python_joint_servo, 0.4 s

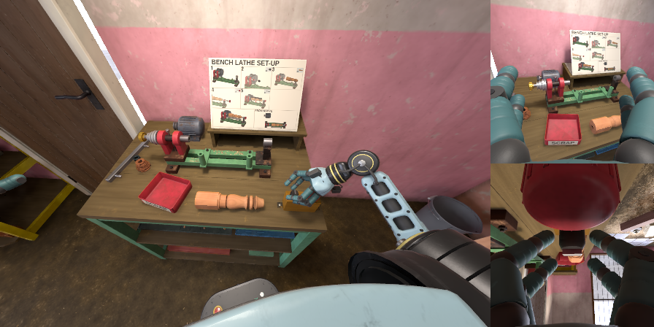R joints -23 38 24 128 -96 88 33, 358 -257 102, 23 64 -73, -94 34 0, 36, tips 19 -26 131, 19 26 131, -19 26 131, -19 -26 131. L joints -14 38 59 138 108 -69 74, 387 308 406, 77 -63 -8, -62 -77 11, 112, tips 19 66 131, 19 -66 131, -19 -66 131, -19 66 131. Torso joints 690. Base. Head -16 49. Camera 126 -22 587, 62 -18 -76, -28 -96 0
right.servo_j([-0.400, 0.671, 0.425, 2.226, -1.681, 1.529, 0.583])
right.gripper.move(0.036)
right.move_thumb(0.019, -0.026, 0.131)
right.move_index(0.019, 0.026, 0.131)
right.move_middle(-0.019, 0.026, 0.131)
right.move_ring(-0.019, -0.026, 0.131)
left.servo_j([-0.241, 0.659, 1.025, 2.412, 1.893, -1.196, 1.293])
left.gripper.move(0.112)
left.move_thumb(0.019, 0.066, 0.131)
left.move_index(0.019, -0.066, 0.131)
left.move_middle(-0.019, -0.066, 0.131)
left.move_ring(-0.019, 0.066, 0.131)
torso.move(0.690)
base.move(0.000, 0.000, 0.000)
head.move(-0.287, 0.860)

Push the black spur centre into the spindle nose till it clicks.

right.servo_j([-0.401, 0.670, 0.425, 2.227, -1.682, 1.528, 0.584])
right.gripper.move(0.008)
right.move_thumb(0.019, -0.014, 0.131)
right.move_index(0.019, 0.014, 0.131)
right.move_middle(-0.019, 0.014, 0.131)
right.move_ring(-0.019, -0.014, 0.131)
